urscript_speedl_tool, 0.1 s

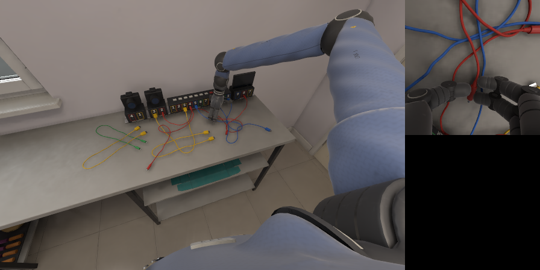R 73 691 750, -9 100 -2, -29 -5 -95, 6, tips 0 -14 158, 15 18 158, -15 12 160. Base. Head -19 49. Camera 707, 0 76 65, 100 0 0

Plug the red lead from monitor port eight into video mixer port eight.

speedl(in_tool([0.000, 0.000, 0.000, 0.00, 0.00, 0.00]), a=5)
rq_move(255)
set_thumb([0.000, 0.011, 0.001])
set_index([0.000, -0.009, 0.000])
set_middle([0.000, 0.000, 0.000])
set_base([0.000, 0.000, 0.00])
set_head([0.00, 0.00])
